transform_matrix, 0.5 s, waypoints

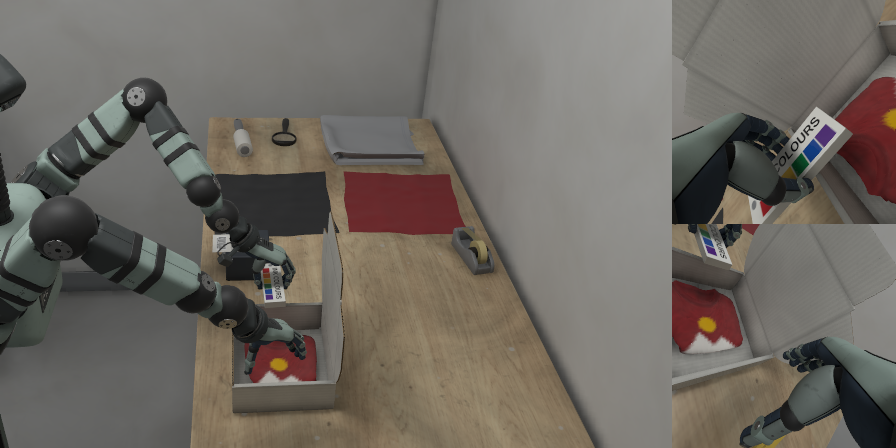R 553 -164 1071, 1 0 -100, 86 51 1, 81, tips 12 -11 103, 18 88 105, 3 89 105, -11 90 102. L 564 123 1021, 6 0 -100, -100 -1 -6, 40, tips 13 -12 104, 18 -65 105, 4 -64 105, -11 -64 102. Base. Camera 511 -1182 2041, 12 83 -55, 99 -10 6
right matrix: -0.509 0.861 0.008 0.553 0.861 0.509 -0.001 -0.164 -0.004 0.006 -1.000 1.071; gripper: 0.081; thumb: 0.012 -0.011 0.103; index: 0.018 0.088 0.105; middle: 0.003 0.089 0.105; ring: -0.011 0.090 0.102
left matrix: 0.006 -0.998 0.063 0.564 -1.000 -0.006 -0.004 0.123 0.004 -0.063 -0.998 1.021; gripper: 0.040; thumb: 0.013 -0.012 0.104; index: 0.018 -0.065 0.105; middle: 0.004 -0.064 0.105; ring: -0.011 -0.064 0.102
base: 0.000 0.000 0.000

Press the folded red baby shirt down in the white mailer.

right matrix: -0.509 0.861 0.008 0.553 0.861 0.509 -0.001 -0.165 -0.005 0.006 -1.000 1.072; gripper: 0.080; index: 0.018 0.089 0.104
left matrix: 0.007 -0.997 0.074 0.582 -1.000 -0.007 -0.003 0.018 0.003 -0.074 -0.997 0.993; gripper: 0.025; thumb: 0.012 -0.033 0.100; index: 0.017 -0.054 0.103; middle: 0.003 -0.056 0.103; ring: -0.010 -0.061 0.102
